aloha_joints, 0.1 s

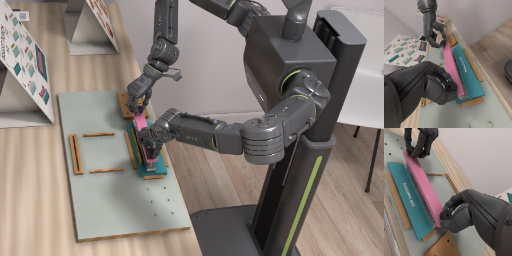R joints 110 44 -128 126 49 -45 75, 462 -103 103, -1 0 -100, 89 46 -1, 19, tips 11 23 104, 20 54 105, 5 56 105, -8 36 47, -18 35 43. L joints 106 46 -124 111 110 -32 -27, 465 102 103, 0 1 -100, -24 97 1, 20, tips 14 -22 104, 20 -55 105, 5 -54 104, -9 -35 48, -18 -35 43. Torso joints 689. Base. Camera 827 1305 1208, -29 -73 -62, -96 26 14
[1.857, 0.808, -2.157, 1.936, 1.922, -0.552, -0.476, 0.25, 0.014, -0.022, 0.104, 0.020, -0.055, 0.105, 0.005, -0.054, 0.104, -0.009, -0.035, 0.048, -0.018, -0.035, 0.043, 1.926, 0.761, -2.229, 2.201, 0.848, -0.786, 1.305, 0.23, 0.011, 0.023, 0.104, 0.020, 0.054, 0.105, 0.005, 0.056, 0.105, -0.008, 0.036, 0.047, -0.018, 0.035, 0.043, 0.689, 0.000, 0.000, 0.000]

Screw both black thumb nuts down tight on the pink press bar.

[1.663, 0.743, -1.912, 1.697, 2.234, -0.978, -1.236, 0.06, 0.014, -0.046, 0.096, 0.019, -0.044, 0.101, 0.005, -0.044, 0.100, -0.009, -0.036, 0.047, -0.018, -0.035, 0.043, 1.836, 0.635, -2.108, 2.217, 0.834, -1.260, 1.876, 0.05, 0.017, 0.046, 0.096, 0.018, 0.043, 0.101, 0.005, 0.045, 0.101, -0.009, 0.037, 0.046, -0.018, 0.035, 0.043, 0.688, 0.000, 0.000, 0.000]
